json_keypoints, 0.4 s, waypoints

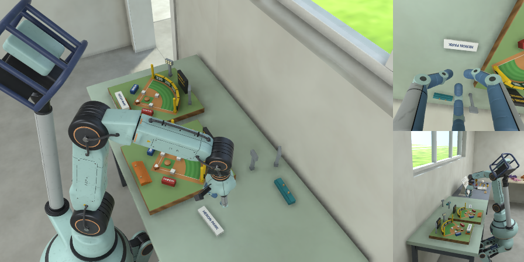R 323 -233 152, 10 4 -99, 44 89 8, 25, tips 0 -21 147, 18 10 146, -18 11 146. Base. Camera -118 -683 1154, 41 54 -74, 79 -61 -1
{"arm": {"points": [310.1, -238.1, 271.7, 312.6, -253.8, 150.6, 332.7, -213.2, 154.3], "thumb": [0.0, -20.9, 146.9], "index": [17.7, 10.0, 146.3], "middle": [-18.2, 10.5, 146.5]}, "base": [0.0, 0.0, 0.000]}

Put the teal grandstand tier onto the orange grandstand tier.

{"arm": {"points": [310.2, -237.8, 271.8, 312.5, -253.8, 150.6, 332.9, -212.6, 154.4], "thumb": [0.0, -21.4, 147.0], "index": [17.9, 9.9, 146.3], "middle": [-18.2, 10.6, 146.4]}, "base": [-11.3, -49.8, -0.001]}
